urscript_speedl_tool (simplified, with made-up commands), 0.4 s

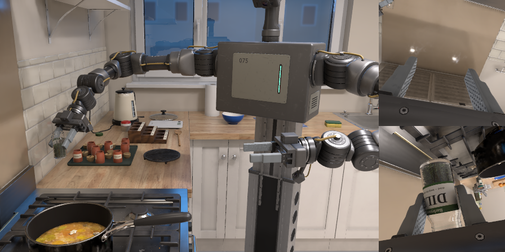R -437 362 1104, -22 61 -76, 96 0 -28, 42. L 158 287 819, -100 3 -4, 4 0 -100, 70. Base. Camera 1496, 0 26 97, 100 -1 0

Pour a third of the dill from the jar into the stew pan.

right: speedl(in_tool([0.004, -0.003, -0.004, -0.01, -0.01, 0.01]), a=5)
right: rq_move(179)
left: speedl(in_tool([-0.001, 0.001, 0.002, 0.00, 0.00, 0.00]), a=5)
left: rq_move(93)
set_base([0.000, 0.000, 0.237])
